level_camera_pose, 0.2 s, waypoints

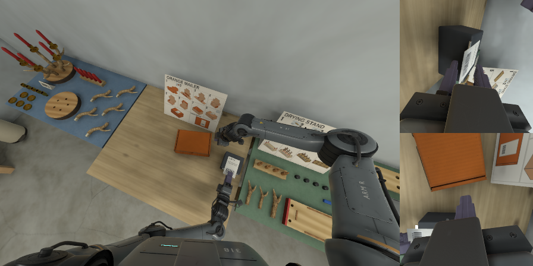R 104 765 255, -25 96 16, 15 -13 98, 0. L 175 836 52, 36 35 86, 14 -94 32, 34. Base. Camera 920, 0 93 36, 100 0 0
R526691314475596516515487598000 L544709263536535586514406532034 B500500500

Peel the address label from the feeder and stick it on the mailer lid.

L544709263536535586514406532000
